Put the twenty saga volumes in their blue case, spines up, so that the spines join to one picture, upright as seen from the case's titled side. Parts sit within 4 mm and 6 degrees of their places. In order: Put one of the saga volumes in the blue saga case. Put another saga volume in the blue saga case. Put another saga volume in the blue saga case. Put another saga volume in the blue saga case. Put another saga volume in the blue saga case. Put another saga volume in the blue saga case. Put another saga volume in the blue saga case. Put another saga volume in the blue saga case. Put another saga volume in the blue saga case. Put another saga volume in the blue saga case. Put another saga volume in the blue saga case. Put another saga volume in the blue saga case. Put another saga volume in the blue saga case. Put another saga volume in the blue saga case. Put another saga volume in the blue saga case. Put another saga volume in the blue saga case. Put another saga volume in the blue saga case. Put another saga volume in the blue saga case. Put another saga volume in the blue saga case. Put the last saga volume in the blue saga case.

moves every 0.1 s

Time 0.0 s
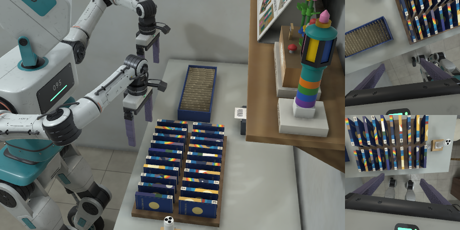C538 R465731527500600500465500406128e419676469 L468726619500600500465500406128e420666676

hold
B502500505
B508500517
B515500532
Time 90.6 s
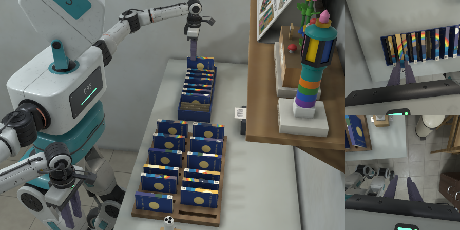C538 R419752449500600500465500406032e350697421 L516757696500600500486500401014e443700680

L501506500
L500507500
L500508500
L500507500
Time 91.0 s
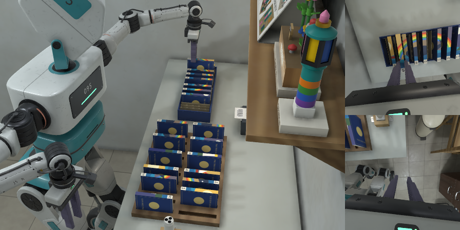C538 R419752449500600500465500406032e350697421 L516760696500600500486500401014e443700680

L500505500
L499504500
L499503500500500500500
hold
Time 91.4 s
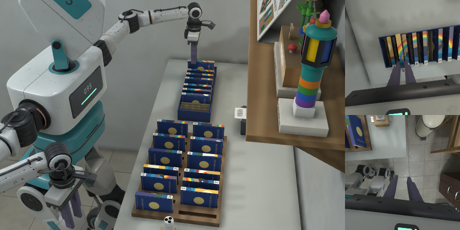C538 R419752449500600500465500406032e350697421 L516762696501600500486500401014e442701680

hold
L500506500
L500512500
L500515500
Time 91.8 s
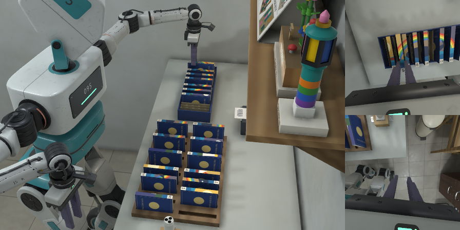C538 R419752449500600500465500406032e350697421 L516765696500600500486500401014e442701680

L500513500
L500509500
L500506500500500500510
L500503500500500500509
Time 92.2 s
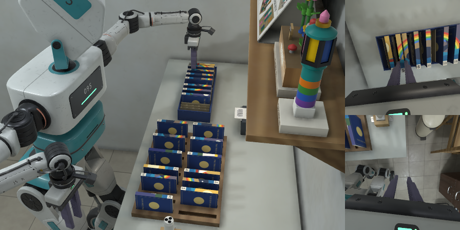C538 R419752449500600500465500406032e350697421 L516769696500600500486500401014e442701680

hold
hold
hold
hold
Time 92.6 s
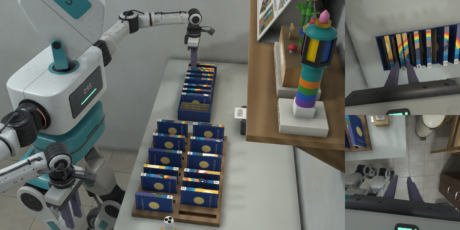C538 R418752449500600500465500406032e350697421 L516769696500600500486500401023e442701680

hold
hold
L500499499
L499491494500503500500
L498482485500507500509
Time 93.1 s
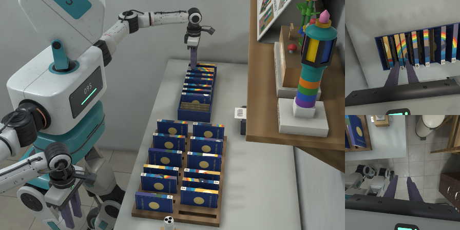C538 R419752449500600500465500406032e350697421 L516767694500600500483500402023e442701680

L496480470500513500500e492505501
L494482457500519500500e492506502
L491489445500524500500e493504502
L490497435500528501500e498502500
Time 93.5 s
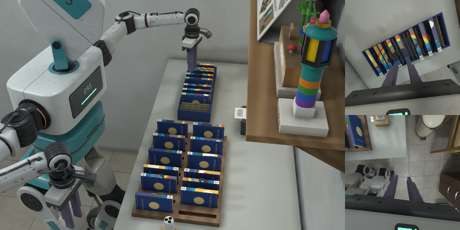C538 R418752449500600500465500406032e350697421 L513760674500600500454501411032e439703681

L489500431500530501500
L489500431499530500500
L488501431499530501500
L489501430499530501500
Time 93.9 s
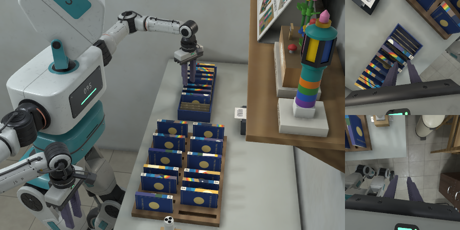C538 R418752449500600500465500406032e350697421 L508760644500600501420501441032e442701681

L489501430499530501500
L489500430499530500500
L489500430499531500500
L489500430499531501500e542482475
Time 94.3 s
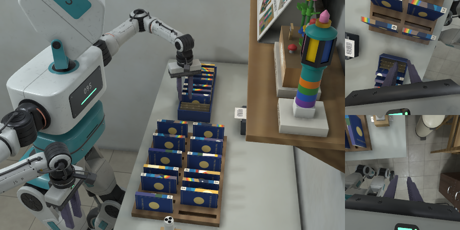C538 R418752449500600500465500406032e350697421 L504761614500600501402501482032e456696675

L489500430499530501500e544480470
L490500431499530500500e545480462
L489501430499530501500
L489500430499530501500
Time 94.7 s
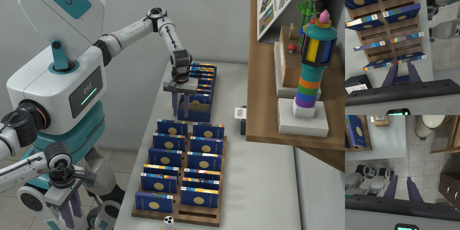C538 R419752449500600500465500406032e350697420 L499761584500600501404499527032e476687658

L489500430498530500500
L489500430498530500500e532488440
L490500430499530500500
L490500430499530500500
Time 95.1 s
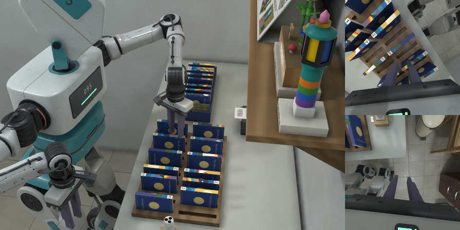C538 R418752449500600500465500406032e350697420 L494760554500600501425499567032e490683632

L489501430499530500500
L490501430499530500500e509501432
L490501429499530500500e502501432
L490503429499530500500e496505432
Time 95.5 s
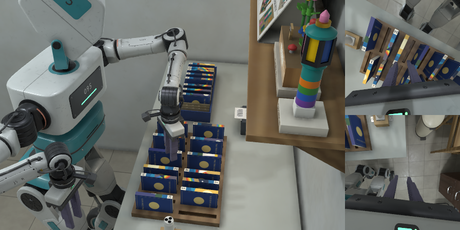C538 R418752449500600500465500406032e350697420 L490761525500600501462499593032e495683602

L490507430499530500500
L490510431498529500500
L491511438498526500500
L493511449499522499500
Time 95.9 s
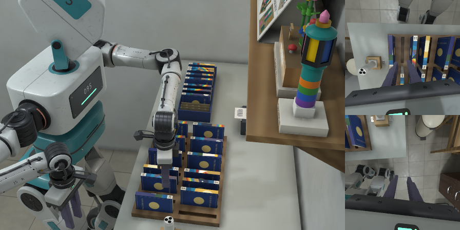C538 R418752449500600500465500406032e350697420 L485765497499600501502499600032e489689574

L495508464499515499500e483508468
L497505477498509500500e489503481
L500503489498504500500
hold
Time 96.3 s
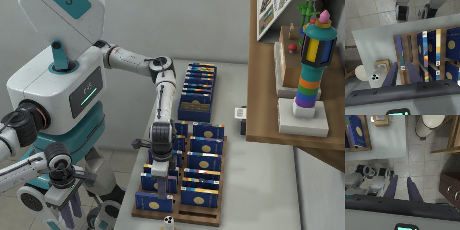C538 R418752449500600500465500406032e350697421 L484767489500600500515500599032e483691564

hold
hold
L501505499
L500510499
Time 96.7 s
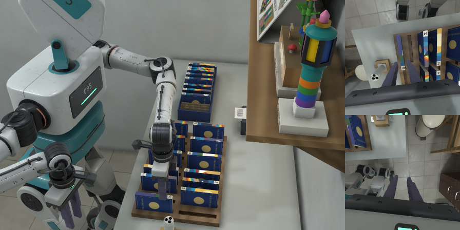C538 R418752449500600500465500406032e350697421 L484768489500600500514500599032e484692564

L500512499
L500510499500501499500
L500507500
L500504500500500500500
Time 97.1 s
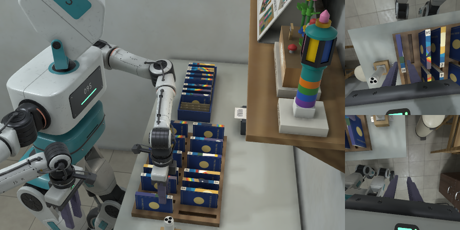C538 R418752449500600500465500406032e350697421 L484772489501600500515500599032e483694563

hold
hold
L500500500500500500468
hold
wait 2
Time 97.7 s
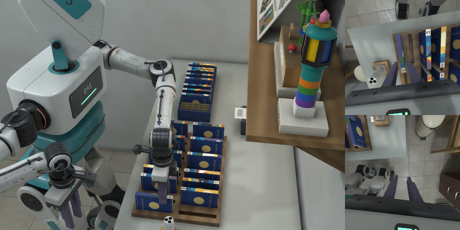C538 R418752449500600500465500406032e350697421 L484773489500600500515500599031e483695563

hold
hold
hold
hold
L500490500
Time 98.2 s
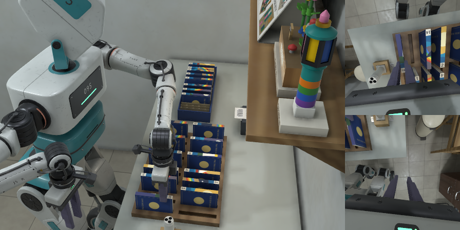C538 R419752449500600500465500406032e350697421 L484772489500600500515500599014e483695563

L500478500
L500460500
L500447501500499500500e497470501
L501444507500496500500
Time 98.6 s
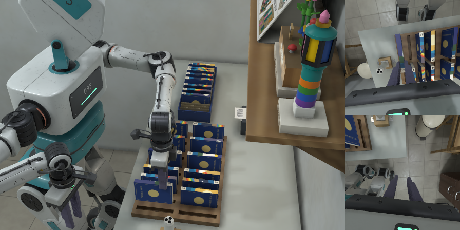C538 R419752449500600500465500406032e350697421 L485754489501600500513500599014e483686564

L502450516500491500500
L504468529500482501500
L507484542500474501500e517487540
L508494554501467501500e518488552
